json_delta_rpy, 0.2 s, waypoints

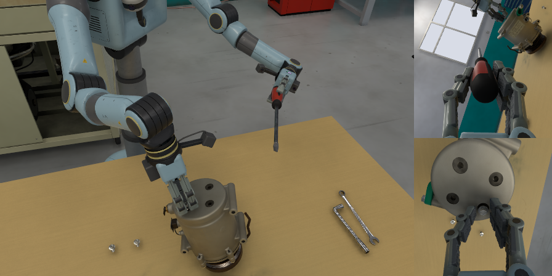R 593 -545 231, 27 4 -96, 76 -62 19, 23. L 639 -83 253, 11 -98 14, -22 -17 -96, 30. Camera 851 -938 824, -35 67 -65, 88 47 1

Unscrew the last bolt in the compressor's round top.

{"right": {"position": {"x": 0.0, "y": 0.7, "z": 0.3}, "rotation": {"roll": 5.2, "pitch": 1.5, "yaw": -18.4}}, "left": {"position": {"x": -0.2, "y": -0.2, "z": 0.6}, "rotation": {"roll": -0.2, "pitch": 0.0, "yaw": 0.0}, "grip": 0.01}}
